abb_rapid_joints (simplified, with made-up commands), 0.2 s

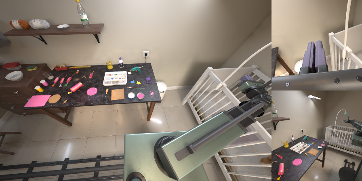R joints 69 66 71 89 -50 -89, 418 -558 466, 95 -31 -2, -31 -95 0, 2. Torso joints 749. Base. Camera 30 167 873, 62 -3 -78, -5 -100 0
MoveAbsJ [68.8,65.9,71.4,88.6,-50.4,-88.9], v10, fine, tool0;
g_MoveTo 1.7;
Set_torso [748.8];
Set_base [0.0,0.0,0.0];

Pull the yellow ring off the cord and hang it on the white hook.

MoveAbsJ [68.7,65.6,71.1,88.7,-50.4,-89.0], v300, fine, tool0;
g_MoveTo 0.0;
Set_base [2.0,-56.7,0.0];
